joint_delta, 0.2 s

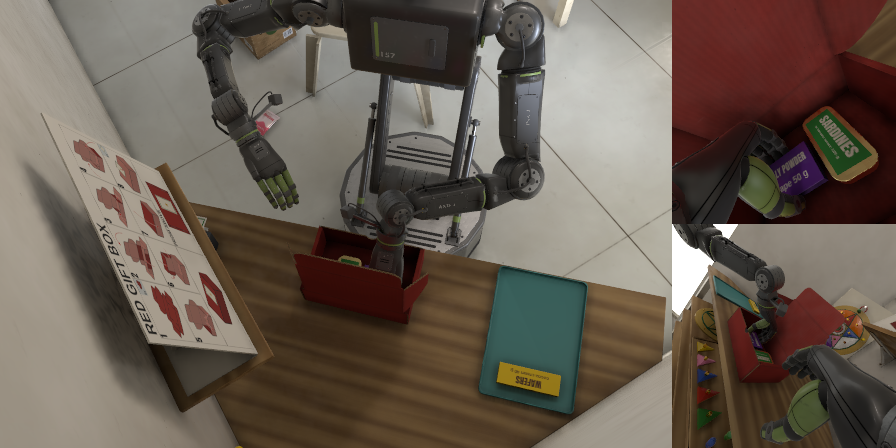R joints -6 62 3 128 82 -45 -26, 408 -229 977, 33 25 -91, 56 73 40, 79, tips 15 0 125, 21 94 125, 4 94 126, -12 95 121, -28 95 107. L joints 48 15 -59 91 17 -84 56, 542 26 870, 0 0 -100, -100 2 0, 54, tips 15 -4 124, 21 -73 125, 4 -73 125, -13 -73 122, -28 -90 109. Torso joints 449. Base. Camera 1005 185 2315, -37 -19 -91, -25 96 -9

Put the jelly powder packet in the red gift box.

R500500500499500500499499t500500500i500500500m500499500r500500500l500500500 L494499497492493511502485t500492500i500506499m500501500r500500500l500500500 B500500500
